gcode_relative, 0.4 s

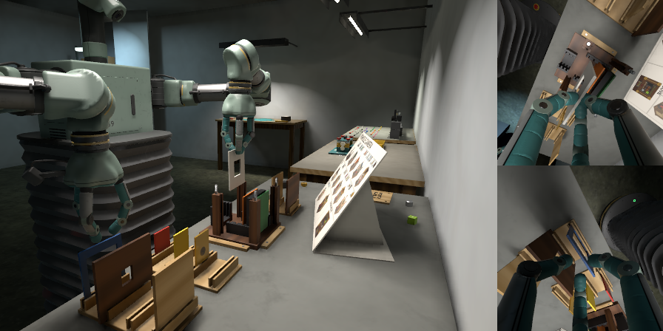R 373 -308 143, 0 1 -100, -51 86 0, 26, tips 0 -21 147, 18 11 146, -18 10 146. L 451 81 242, -4 0 -100, 49 87 -2, 0, tips 0 7 146, 9 -5 147, -5 -2 146. Base. Camera 855 -673 387, -43 88 -22, 90 44 1

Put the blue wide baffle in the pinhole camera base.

T1 G91 G1 X0.5 Y-0.8 Z-0.5 A0.0 B0.0 C0.0 S25.6
T2 G91 G1 X0.6 Y0.0 Z-0.3 A0.0 B0.0 C0.0 S21.8
